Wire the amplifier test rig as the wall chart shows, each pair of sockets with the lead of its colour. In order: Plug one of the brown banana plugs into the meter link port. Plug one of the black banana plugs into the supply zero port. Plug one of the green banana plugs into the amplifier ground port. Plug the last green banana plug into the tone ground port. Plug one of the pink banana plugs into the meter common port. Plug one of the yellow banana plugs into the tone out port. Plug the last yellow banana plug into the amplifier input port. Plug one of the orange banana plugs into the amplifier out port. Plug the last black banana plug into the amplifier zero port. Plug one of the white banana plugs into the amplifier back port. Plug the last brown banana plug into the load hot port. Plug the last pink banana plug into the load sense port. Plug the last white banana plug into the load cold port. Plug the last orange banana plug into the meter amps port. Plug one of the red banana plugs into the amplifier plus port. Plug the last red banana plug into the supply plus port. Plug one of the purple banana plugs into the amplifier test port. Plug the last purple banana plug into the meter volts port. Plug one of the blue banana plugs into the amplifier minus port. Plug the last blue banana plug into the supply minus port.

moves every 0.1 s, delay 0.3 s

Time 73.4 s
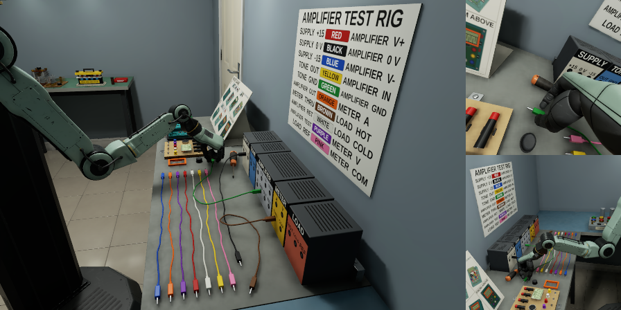C526 R479641525499598521600503495006t519538649i521574650m508552589r487549579e386611458

Rt500503499i501495499
R499503500t501510496i502489496m500500498r500500498
Rt502517493i503482492m500500496r500500496
Rt502519493i503481492
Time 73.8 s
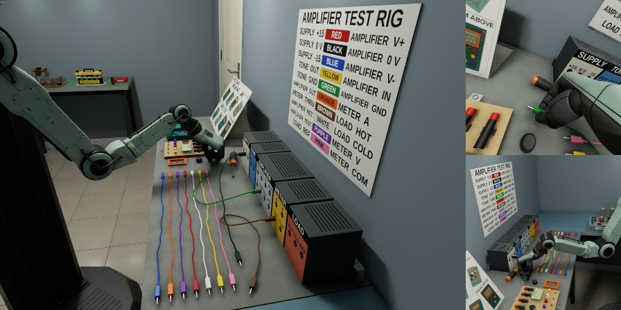C526 R479641525499598521600502495000t519543650i521571651m508552589r487549579e386611458

Ri503481493m500500496r500500497
Rm500500496r500500497
Rm500500496r500500497
Rm500500496r500500497
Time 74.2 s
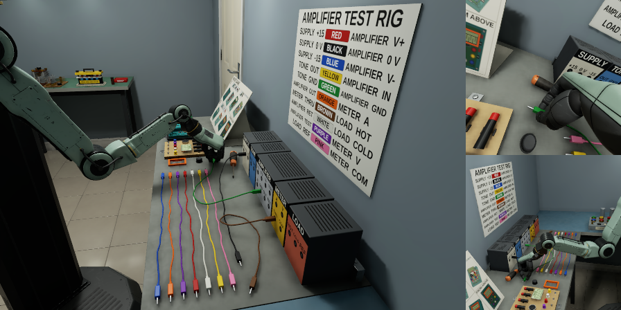C526 R479641525499598521600502495000t519544648i522570650m508552586r487549576e386611458

R499499499m500500496r500501497
R497486497500504500500
R496470493501508499500t503515495i503484494m500500497r500501497
R493460486503512498500t502513496i502486495m500501497r500501497
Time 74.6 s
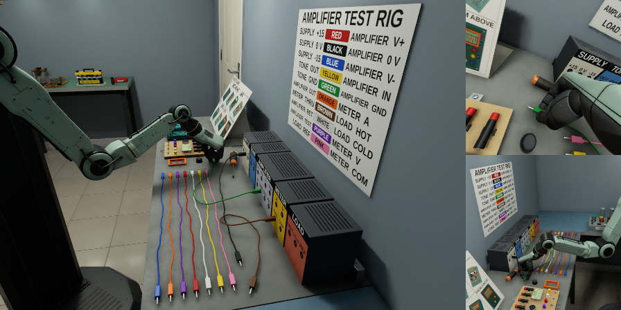C526 R479641525499598521600503495000t519544648i521569650m508553581r487549572e386611458

R490459478505516497500t503515495i503484494
R490464473505517496500t503517494i503482493r500502499
R492471470504517496500t502518494i503481493
R495477469503518496500
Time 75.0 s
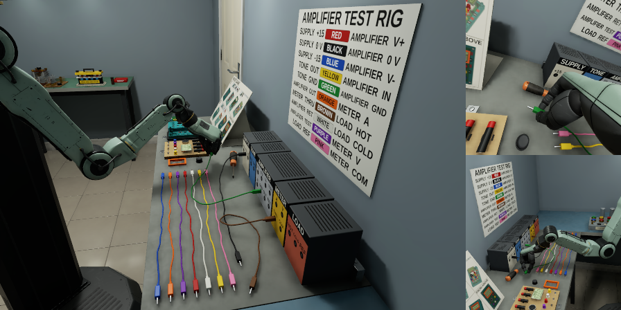C526 R478630522503597524599501484000t519544648i522569650m508553577r487550569e386611458

R498482468502519497500
R502487468502519497500
R506490469501518498500
R509493470500519499500
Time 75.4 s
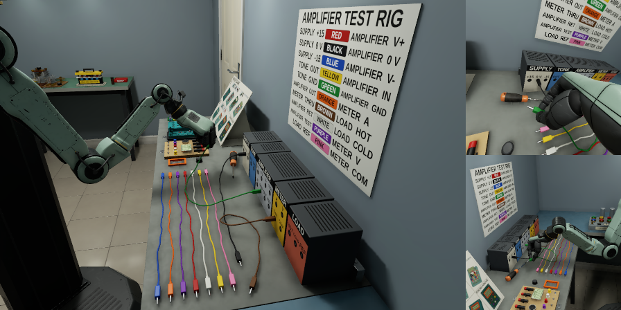C526 R475616508518594528589496455000t519544648i521569650m508554576r487552568e382613455

R513496471500519499500
R516500472500519500500
R519503474500519501500t503515495i503484494
R522505476500519502500t503517494i503482493
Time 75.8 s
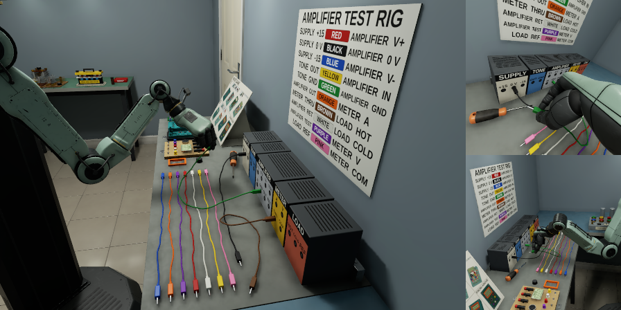C526 R478612496527593525576495435000t519544648i521569650m508554576r487552568e383613455

R524507479500518503500t503516495i503484494
R527509481500518503500t503517494i503482493
R529512483500519503500t503518494i503481493
R529515486501518502500
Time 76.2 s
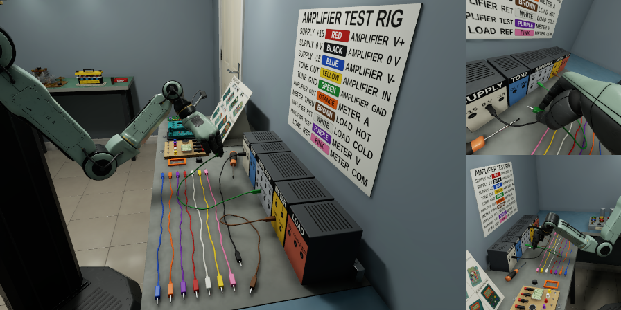C526 R486613484532593517554497416000t519544648i522569650m508554576r487552568e390610456

R528516490501517502500
R522515495501514501500
R515512498500511500500
R507507500500506500500
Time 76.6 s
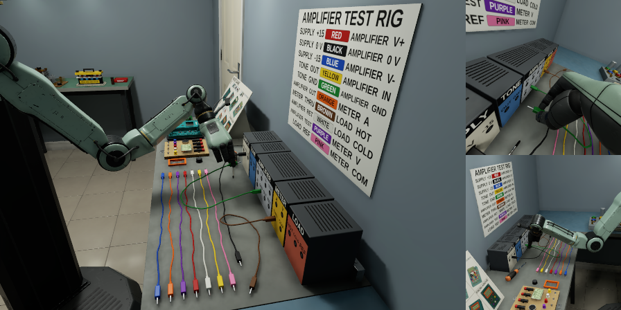C526 R500620475531595508525500403000t520544648i521569650m508554576r487552568e402603459

hold
Rt503516495i503484494
Rt502510497i502490496m500501499r500500499
Rt502508498i501492497
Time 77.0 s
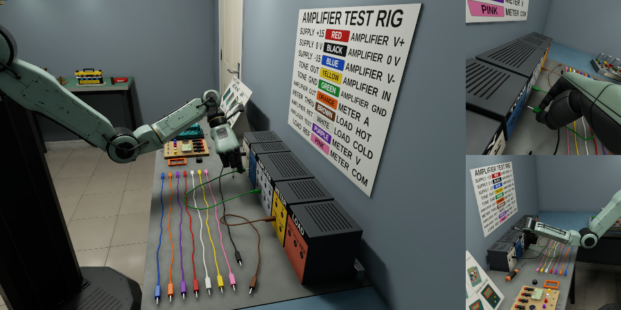C526 R506624474531595504512501401000t520544648i521569650m508554576r487552568e409597462

R500500500
hold
hold
R505500501500498500500
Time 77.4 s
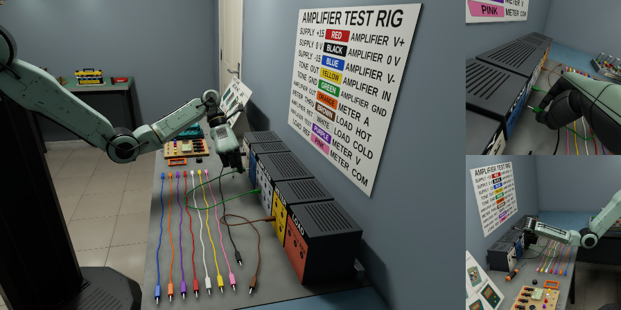C526 R506624474531595504512501401000t520544648i522570650m508554575r487552567e409597462

R509500502500497499500
R510499502500498499500
R508499501500499500500
R507499501
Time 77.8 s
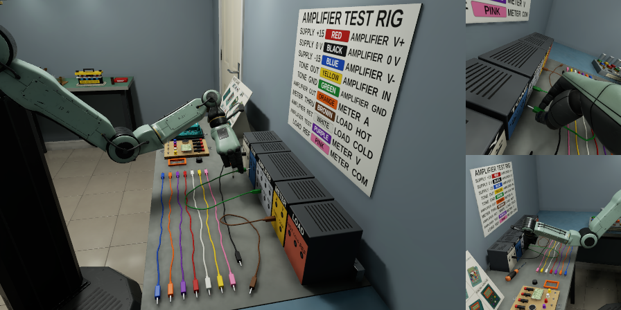C526 R506624475531595505513501401000t520543649i521570650m508555575r487552567e409597462

R506500501
R504500500
R502499500500500500500t502510497i502490497
Rt502511497i502488497
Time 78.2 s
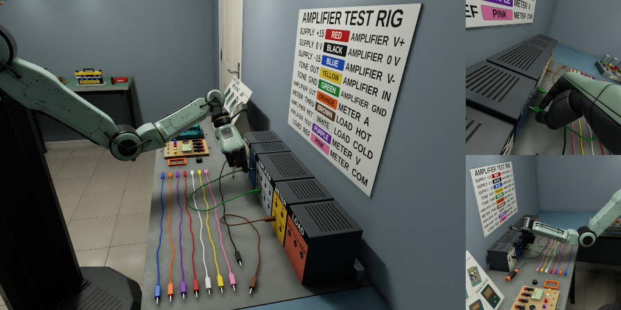C526 R511624476531595505515501401000t520543649i521570650m508555575r487552567e412595462

Rt502513496i502486496
R502500500500500501500t503516495i503483494m500499501
R504499501499500504500t503517494i503481493
R506498502499500506500t503518493
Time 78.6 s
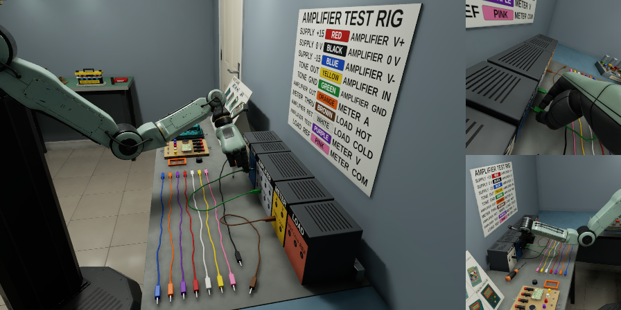C526 R511624476531595505515501401000t519544648i522570650m508555575r487552567e412594462

R507498502499500506500
R506498500499500504500t503518494
R504499500500500502500
R504501501
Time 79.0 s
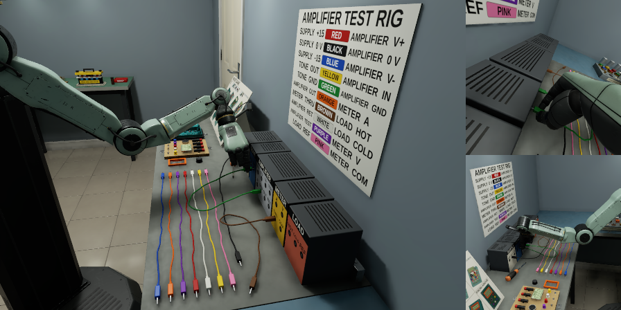C526 R512623476525597504515500401000t519545648i521570650m508554576r487552567e416591464

R504501502
R504500503
R504500502500499500500
R504500501500499499500t504513496i503485495
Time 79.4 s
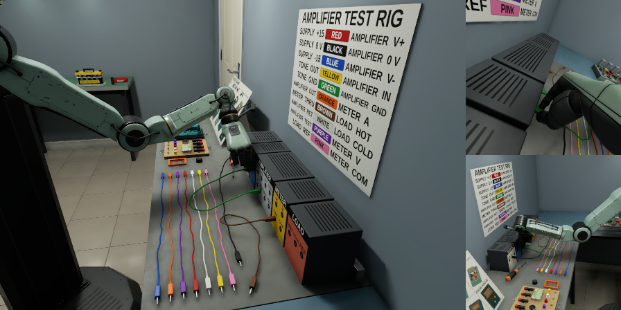C526 R513623476521598503515500401000t518545648i521570650m508554576r487552567e418588464

R502500500501500493500t501504499i501495499
R499501501502500486500t500499500i500501500
R497502500502500484500
R496502499502501484500t501499500
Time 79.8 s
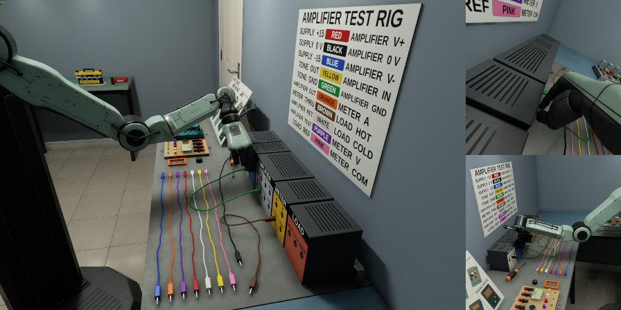C526 R514623476523597503515500401000t519545648i522570651m508554576r487552567e419587465

R496502499502501483500i500500499
R494503499502500483500t500498500i499503500
R489504498502500484500t500497500i499504500
R485506497502501484500t501502499i500497499m500499513r500496513
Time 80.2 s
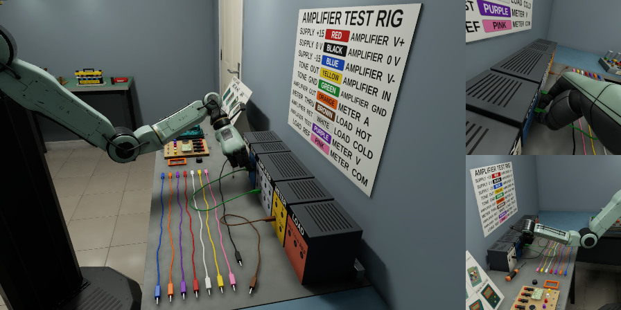C526 R514623476545589506514500401001t518542649i521572651m508554576r487552567e409597462

R483507497502501484500t502511497i502488497m500499511r500497511
R484506497503500484500t501501500i500498500m499500511r500498511
R489505498503500484500t500501501i500499501
R493504499502501485500i500499501
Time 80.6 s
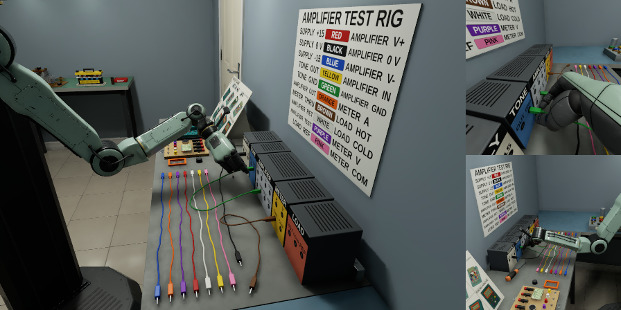C526 R510624475563577508513499401003t518541648i521574650m508553579r487551569e397606457

R498502500501501490500t500502500i501496500
R500502500t500504500i501494500
Rt500504500
R500500500t500504500i500494499
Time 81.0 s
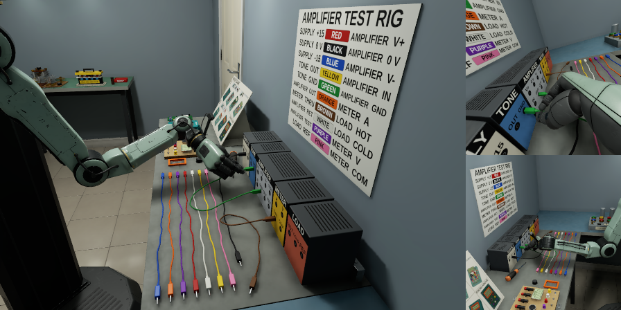C526 R506626475581558510513500401000t519545649i522568650m507553589r487549580e385613451

Rt500505500i501493499
R502500500t500506499i500497499
R504500501i501494498
R507500502t502518494i503482494m501500497r500500497
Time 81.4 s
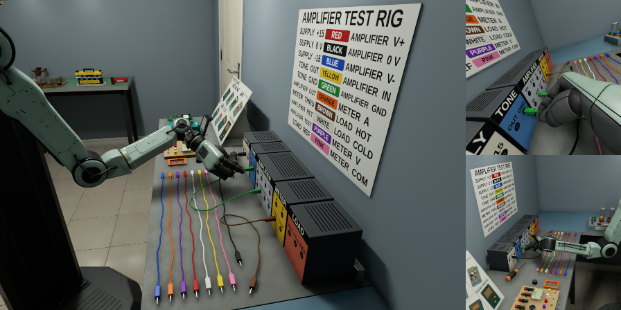C526 R506626474581557510512500401000t519546649i522565651m507553590r487549580e384614451

R510500502t503530488i505472487m501500496r500500496
R511500503t505536484i507466483
R511500505t504534484m500500496r500500496
R511500505m500500496
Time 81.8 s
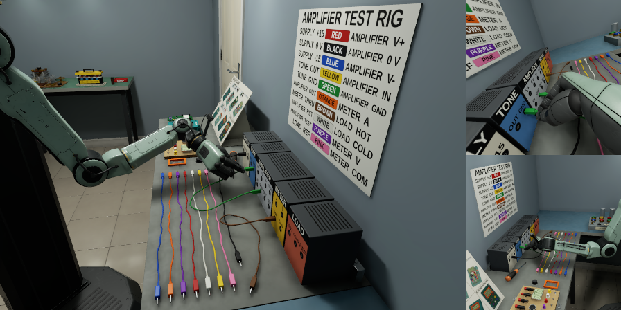C526 R507626474581557510512500401000t520547649i522562650m508553588r487549579e384613451

R513500503m500500496r500500497
R514501502m500500496r500500497
R513501504t506531486m500500496r500501497
R513501505r500501497
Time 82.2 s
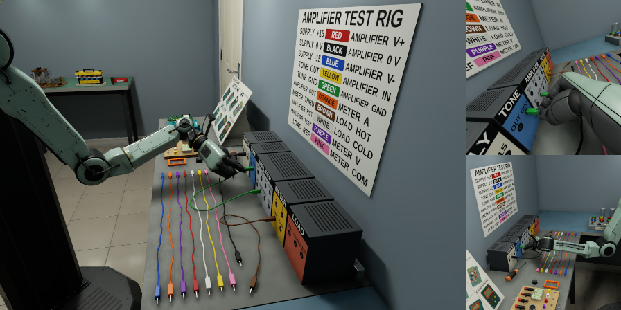C526 R508626475581558510512500401000t518551648i522563650m508553583r487549574e386612452

Rm500500497r500501497
Rm500501497
Rr500501498
Rr499502499
R510501503t506528488i506469485m500500501r500501500
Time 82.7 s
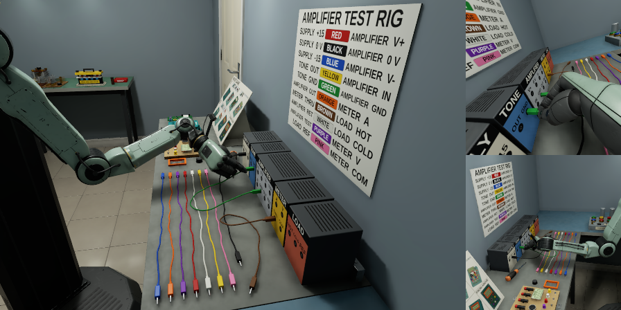C526 R508626475581558509512500401000t517551648i522563651m508553577r487550569e387612453

R504500501t504513494i503484493m500499505r500499504
R501500500t503494499i500503498m500500507r500497508
R501501500t503486501i499512500m500498510r500499507
R501500500t503484502i498513500m500499509r500499507
R500499499t504486502i498511500r500500505
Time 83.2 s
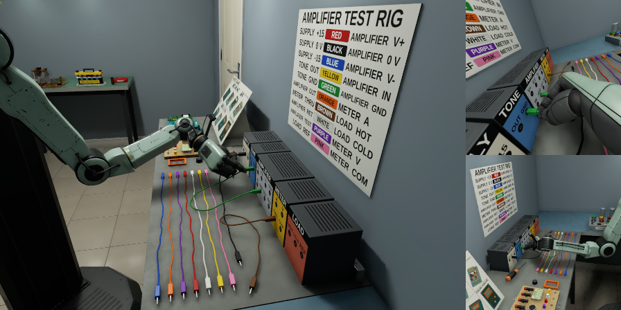C526 R508625475581557510512500401000t517551648i522563651m508553577r487551569e386613452

R497495499500497501500t501496501i499503500
R493487499499493504500t500501500i500499500
R490481499497489506500
R488481500496485506500
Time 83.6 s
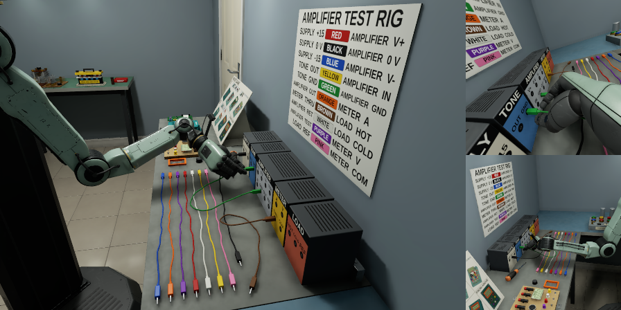C526 R508625475581557510512500401008t520536649i521576650m508552589r487549578e385613452

R486485502496484507500
R486488504495484507500
R487492506494484507500
R488495507494483506500
